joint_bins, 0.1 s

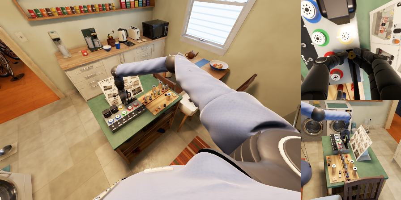R joints 81 13 -102 77 -73 -5 143, 835 41 929, 0 1 -100, 98 18 0, 11, tips 0 -18 176, 15 15 177, -15 17 178. Torso joints 903. Base. Head -17 49. Camera 150 -11 1719, 62 -20 -76, -29 -96 1

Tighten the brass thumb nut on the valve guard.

127 128 130 127 127 127 138 1 128 128 128 128 128 128 128 128 128 128 128 128 128 128 128
